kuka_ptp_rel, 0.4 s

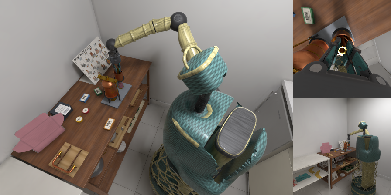R joints 129 24 46 91 128 69 71, 805 -104 241, 0 0 -100, -44 -90 0, 19. Torso joints 593. Base. Camera -34 477 1091, 41 -47 -78, -76 -65 -1

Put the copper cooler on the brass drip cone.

PTP_REL {A1 -0.08, A2 -0.03, A3 -0.03, A4 -0.05, A5 -0.02, A6 -0.04, A7 -0.01}
GRIP(37.6)
